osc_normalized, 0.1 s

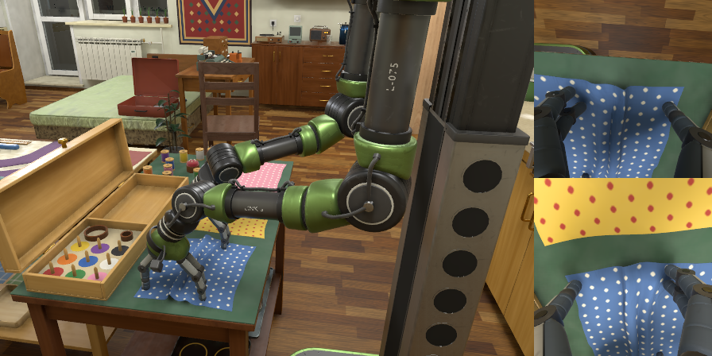R 455 -69 775, 0 0 -100, -100 5 0, 114, tips 0 -67 145, 12 64 146, -12 64 146. L 463 129 776, -1 0 -100, 100 -5 -1, 112, tips 0 64 145, 12 -71 145, -12 -59 147. Base. Camera 173 804 1371, 11 -90 -42, -99 -13 1

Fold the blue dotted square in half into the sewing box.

[0.000, 0.000, 0.000, 0.000, 0.000, 0.000, 0.18, 0.000, 0.082, -0.015, 0.000, -0.066, -0.011, 0.000, -0.067, -0.004, 0.000, 0.000, 0.000, 0.000, 0.000, 0.000, -0.36, 0.000, -0.046, 0.001, 0.000, 0.041, -0.001, 0.000, 0.039, 0.000, 0.000, 0.000, 0.000]
